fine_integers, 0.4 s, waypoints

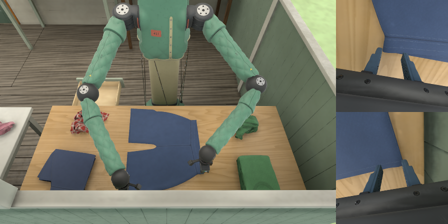R 1009 -206 871, 0 0 -100, 100 0 0, 42. L 882 233 873, 0 0 -100, -100 0 0, 42. Base. Camera 1342 19 2116, -57 1 -82, 1 100 1
100929,-20591,87068,22238,22159,-38,4185,88211,23337,87287,22231,-22183,-16,4214,0,0,0

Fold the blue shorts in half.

101357,-21016,83676,22227,22145,-35,4184,88711,23157,83778,22234,-22188,-7,4214,1,-2,0
